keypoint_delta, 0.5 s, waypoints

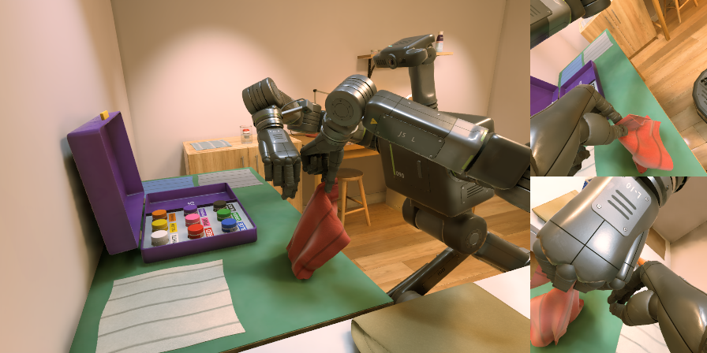R 38 242 630, 0 100 -1, 30 -1 -95, 0, tips 15 41 124, 23 49 125, 6 50 125, -10 41 60, -21 40 55. L 127 242 663, 0 100 1, 31 1 -95, 0, tips 15 -42 126, 16 -55 127, 7 -45 62, -10 -43 56, -22 -42 51. Base. Camera 440, -1 31 95, 100 4 0

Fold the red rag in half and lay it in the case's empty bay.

R500500500499501504502500496t501504499i500498499m500498499r500500500l500500500 L491500497501501496498500504t502476490i505526488m500500501r500500500l501501501 B491501500
